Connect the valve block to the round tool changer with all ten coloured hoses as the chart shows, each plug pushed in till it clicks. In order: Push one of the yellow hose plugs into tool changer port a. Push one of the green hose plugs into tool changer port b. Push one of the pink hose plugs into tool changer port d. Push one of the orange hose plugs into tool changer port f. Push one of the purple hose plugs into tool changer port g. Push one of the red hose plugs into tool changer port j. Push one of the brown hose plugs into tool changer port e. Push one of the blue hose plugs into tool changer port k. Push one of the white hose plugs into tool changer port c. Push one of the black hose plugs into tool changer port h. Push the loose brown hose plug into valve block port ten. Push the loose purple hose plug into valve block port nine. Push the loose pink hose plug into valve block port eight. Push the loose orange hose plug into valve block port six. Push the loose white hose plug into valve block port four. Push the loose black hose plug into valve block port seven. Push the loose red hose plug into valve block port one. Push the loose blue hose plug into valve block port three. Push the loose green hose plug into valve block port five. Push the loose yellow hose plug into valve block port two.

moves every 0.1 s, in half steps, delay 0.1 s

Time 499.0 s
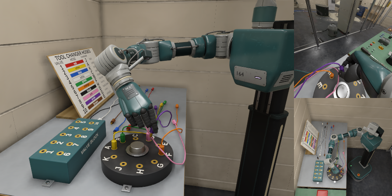C519 R504568375539591514532501405001t516536624i515561626m506545563r490543556l478541551e502526468

R504550480505520473500
R503552486503514481500
R503548490
R505528496500502500500
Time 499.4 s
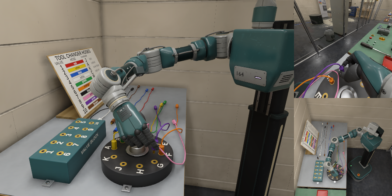C519 R505579371555583511520499402001t515536624i515561626m506545563r490543556l478541551e504535463

hold
R502500501500500500500t502513496l500501500
hold
hold
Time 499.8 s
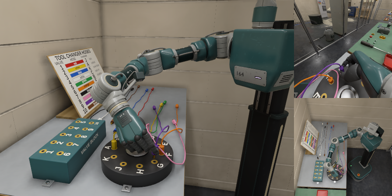C519 R505582370556582511520499402002t516536624i515561626m506545563r490543556l478542551e505537463

hold
hold
hold
R502502501503500495500
R502506501506500489500
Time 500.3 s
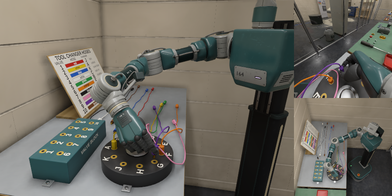C519 R505582370556582511520499402001t516536624i515561626m506545563r490543556l478542551e505537463

R502508501506500489500t500512496i502485495
R502506501505500491500
R502506501504500493500
R502506501
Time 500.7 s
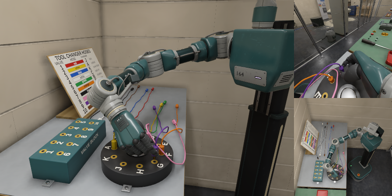C519 R505583371562578514520502402002t516536624i515561626m506545563r490543556l478542551e506538460

R502508501
R502510501
R503512499
R503512499
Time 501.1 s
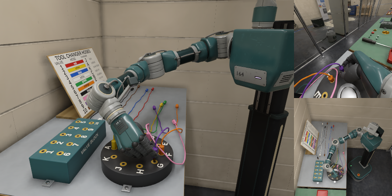C519 R504585371563576514520502402002t516536624i515561626m506545563r490543556l478542551e507540459

hold
Rt501514495i503484494
R504502500t500517494i503481493
Rt501519493i504479492
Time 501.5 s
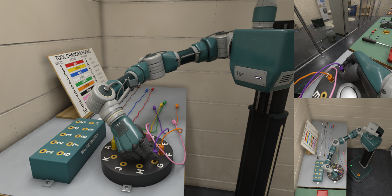C519 R504586371563576514520502402001t516536624i516561626m506545563r490543556l478542551e507540458

Rt501522491i504476490
Rt502525490i505474489
Rt502527488i502472487
R504504497494500499500t504533484i501468483
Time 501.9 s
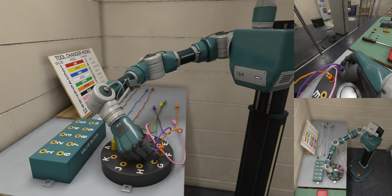C519 R504586371563576514520502402001t516536624i521559626m506545563r490543556l478542551e507540458

R502514501485500499500t505533483
R500520504479502497500
R499524506477502497500t501532484i506469483
R500524504483500498500t500531484i507468483
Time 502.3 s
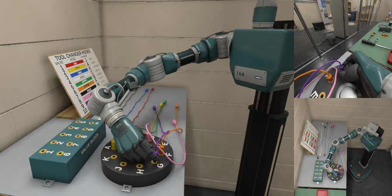C519 R504588371564577507519492402000t519538623i516558625m506545563r490543556l478542551e507544461

R501528503494500499500t498530485
R503530504
R503532504t498530485
hold
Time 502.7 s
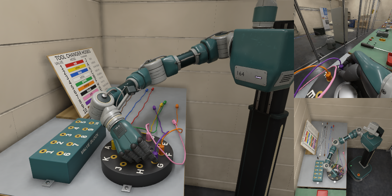C519 R504589371566575500519483403000t523539623i516559625m506545563r490543556l478542551e508547462

R505528503
R507526504
hold
Rt497526488i506469485
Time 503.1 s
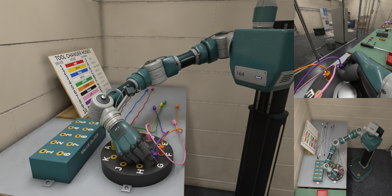C519 R503590371566575499519483403000t526540623i516560625m506545563r490543556l478542551e508547461

R505516503504500502500t497512496i503485495
R504504500502500501500t499500500i500499500
R505498498500500500500t499499500i499500500
Rt498499499i499501499
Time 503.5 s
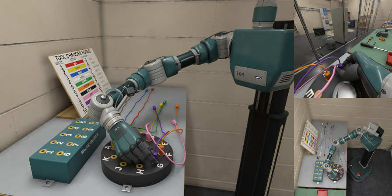C519 R503590371566575500519483403000t528539623i516561626m506545563r490543556l478542551e508547461

R507496499503500506500t499499499i500501499
R509492500508502515500t499498500i500503500
R510484499510502524500t494492501i500505500m500499505r500498504l501498503
R511480497512502529500t490491501m500499504l500499503
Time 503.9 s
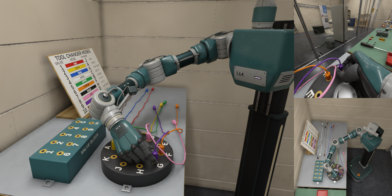C519 R504589371562578501519486403003t527536623i515563625m506545563r490543556l478542551e507545463

R511482497512502529500t491494501i500501500m500499508r500498507l500499504
R510488499510502524500r500500504
R507492499t498500501m500501504r500500504l501498504
R503496499503500504500t499500500m500500502r500500502
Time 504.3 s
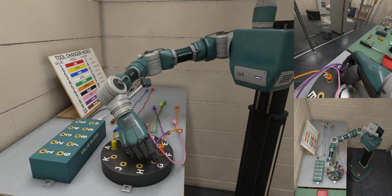C519 R505586370545589507519498402012t517528624i515567626m506543570r490541562l478541555e504537467

Rt499500500m500500502r500500502l501499503
Rt499501500i500498500m500500503r500499502
Rt499505500i500494500
Rl500500501
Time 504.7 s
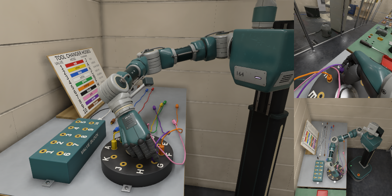C519 R505586370544589508519500402011t516528624i515566626m506543573r490541565l479539559e504536466

Rt499505500i500494500
Rt500504500i501494500
Rt501508498i502490497m500500499l500500499
Rt502521492i504478491m500500497r500500498l500500498
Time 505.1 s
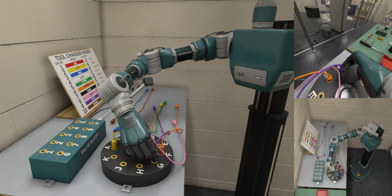C519 R505586370544589508519499402004t515532625i516560627m506543574r490540566l479539560e504536466

Rt504532485i506469483r500500497l501500497
Rt504533483i506468482m500500497r500500497
Rt505534484i506467482m500500497r500500497l501501497
Rm500500497r500500497
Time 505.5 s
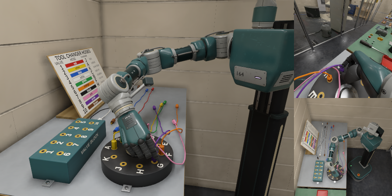C519 R505586370544589508519499402001t514534624i516558625m506544571r490540563l479539557e504536466

R502502501m500500497r500500497l500500498
R502508501t505529487i505471486m500500497r500500497l500500498
R501514503t504521492i503479491m500500497l500500498
R501520503t505523491i504477490m500500497r500501497l500501498
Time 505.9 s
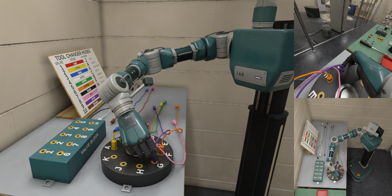C519 R505586370544589508519499402001t514534624i516558625m506544568r490540560l479539554e504537466

R501524503t504526489i500473486m500500497l500501498
R504524502t507528488i498470484
R503524504t508531486i505466482m500501498r499501499l500501499
R501528503t507532485
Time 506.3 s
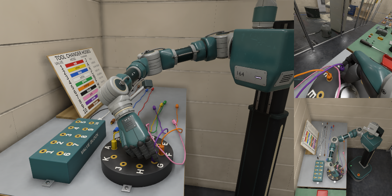C519 R505588371544589507519499402000t514536623i518558626m506544564r490541557l479541552e504538466

R500526504i506467482r500502499
Rt504532485i506467482
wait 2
R502510501502500501500t502522492i503477490
R503500499500500500500t500505498i500494498
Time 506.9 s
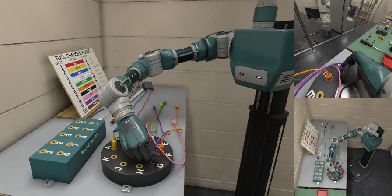C519 R505589370545589507520498402001t516535624i517558626m506545563r490543556l478541551e505538466

R505500498t500499500i499501500
R503496499i498500500
R492476502i499500500
R483452507499500502500t500499500i500500499
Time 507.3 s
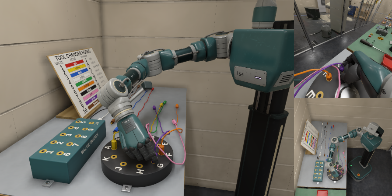C519 R504589370545589507519498402005t516533624i517561626m506545563r490543556l478541551e504538466

R477440517498494508500t500495500i500504499m500500501r500499501l500500501
R475442530498486517500t500491501i500508499m500499505r500498504l500500503
R480452532496480525500i499508500m500499504l500499503
R485464535495476527500m500499507r500499507l501498505
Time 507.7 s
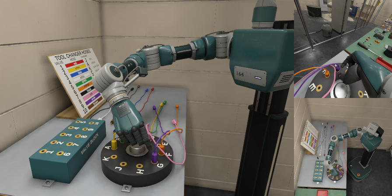C519 R499578374539592508524498403011t516529624i516565625m507544564r490541557l478541552e503532469

R487472541492474527500m500500506l500499503
R489474546490474527500m500500506l500500503
R490478552490476527500m500500502r500500502l500500502
R491484554490476527500m500500502r500500502
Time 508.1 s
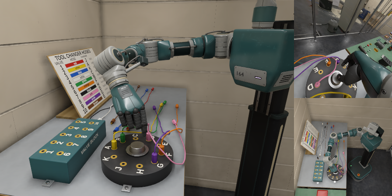C519 R494571383517598507542500409017t515525625i516570625m507543572r491540564l478540557e501526477

R489488558488476526500l501499502
R490490561487474525500
R491494563485474524500
R491498563482476524500
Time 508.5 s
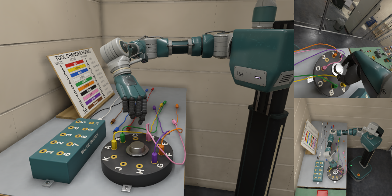C519 R490568397494600498560502420017t515524625i516570625m507543574r491540566l479539559e502525495

R491502566483476523500
R491504566483476523500
R491508566481476522500
R492512564481474519500
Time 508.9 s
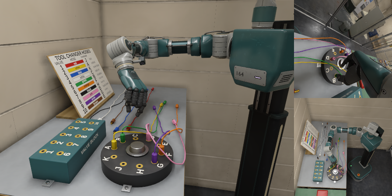C519 R487568410480597484572504430017t515524625i516570625m507543574r491540566l479539559e505526508

R492514564479474518500
R493516562477476517500
R494520561477476517500
R494522556477476517500
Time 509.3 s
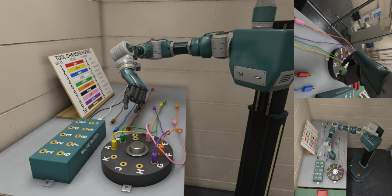C519 R485571423471589464583505444017t515524625i516570625m507543574r491540566l479539559e513530524

R495526552475474516500
R494528549474474513500
R494530545474476513500
R495532538474476513500
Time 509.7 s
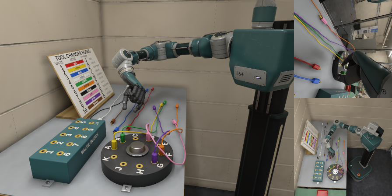C519 R483577436470575441592506462017t515524625i516570625m507543574r491540566l479539559e522533536

R496536532474476511500
R496538528475476509500
R497538519480482507500
R500534509488490505500
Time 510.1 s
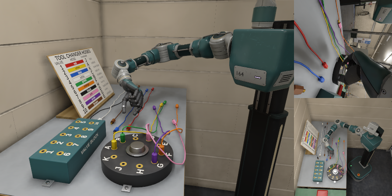C519 R482584442476561425597508475017t515524625i516570625m507543574r491540566l479539559e525535538

R503520504
hold
hold
R503500499
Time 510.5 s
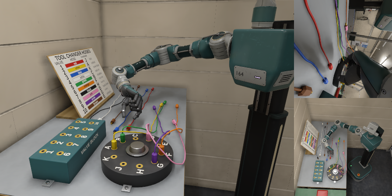C519 R481588443478557421597509479017t515524625i516570625m507543574r491540566l479539559e525538538

hold
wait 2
R503512499
R503528499
R501538498
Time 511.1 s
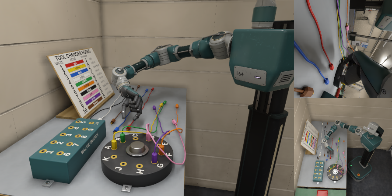C519 R481591443478557421597508479017t515524625i516570625m507543574r491540566l479539559e525538538

R501538498e494508490
R503538499
R502532501
R504520500
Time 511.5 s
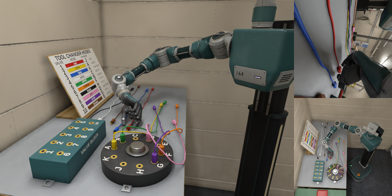C519 R481599443478557421597508479017t515524625i516570625m507543574r491540566l479539559e524540536

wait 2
R502504501
Rt499504500i500498501
R503504499502498501500t500506500i501496501
Rt500506500i501495500
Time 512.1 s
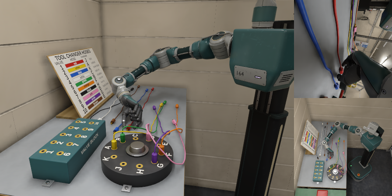C519 R481600443478557420597508479016t515525625i514569625m507543574r491540566l479539559e524541535

R501504498502500501500t500505500i501492500
R500504500t500505500
Rt499505499i501491499
Rt500505500i502489499
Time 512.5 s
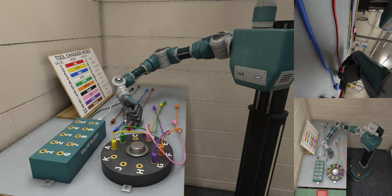C519 R482600443479557420598508480006t515533625i515566627m507543574r491540566l479539559e524541535

Rt500505500i502489499
Rt501504498i502489497
Rt502515494i504480492m500500497r499500498l500501498
Rt503525489i506470487r500500497l500500497
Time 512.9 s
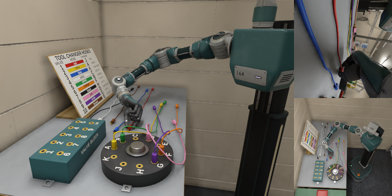C519 R481600443479557420598508480003t515535625i515563627m507543574r490540566l479539559e524541535

Rt503528488i506470486m500500497r500500497l501500497
Rm500500497r500500497l501500498
Rm500500497r500500497l501501498
R502500501m500500497r500500497l500500498
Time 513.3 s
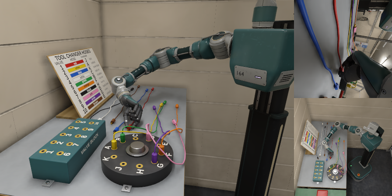C519 R481600443479557420598508480001t515536624i515561626m507544571r490540563l479539556e523541535

R504480497502502501500m500500497r500500497l500500498
R504454493504506500500
R505436487513514498500t501520492i504479492m500500497r500501497l500501498
R508434481520522493500t499513496i502486496m500500497l500501498
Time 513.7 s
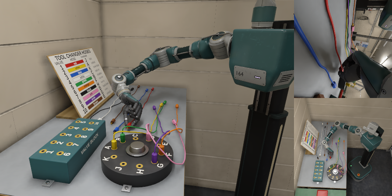C519 R481596442477558422597508478001t516536624i515560626m507544567r490540559l479540554e524539536

R506436476523526492500m500500497
R505440471524526490500m500501498r499501499l500501499
R506442464525526488500r499501499l500501499
R506446460523526487500
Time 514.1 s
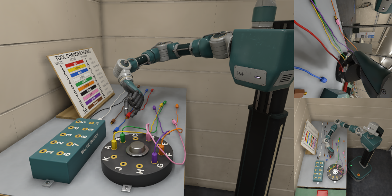C519 R482581437468573439591507460002t516535625i515560626m507545563r490541557l478541551e522532536

R505448457523526487500
R504450455521526486500t500514495r500502499
R504454450520526484500
R504458447520526484500
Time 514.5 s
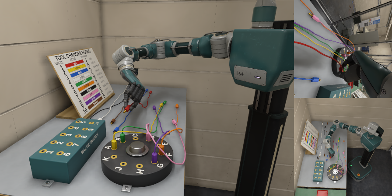C519 R482572430466583456584506446003t516535625i515560626m507545563r490542556l478542551e517530531

R503460445520526484500
R503462445518526483500
R502466442517526482500
R503470440518526480500e472474435
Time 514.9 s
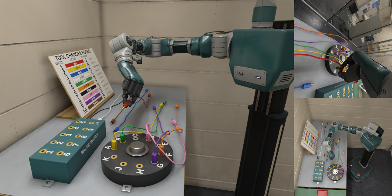C519 R482563419471593476573505431002t516535624i515560626m507545563r490543556l478542551e509526518

R503474440518526480500
R501478439515526481500
R500482441513526480500
R500484441511526479500
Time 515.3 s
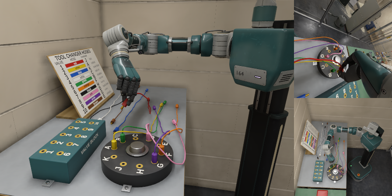C519 R482558406483598492558504419002t516535624i515560626m507545563r490543556l478542551e504521502

R500490441511526476500
R502494442511526476500
R501500444510526478500
R500502445507526479500
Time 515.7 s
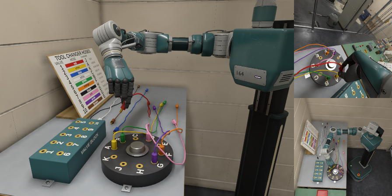C519 R483556392503600504540502408002t516535624i515560626m507545563r490543556l478542551e501518484

R500508450506526476500
R499512452506526476500
R500518454504526475500
R501522457502526476500
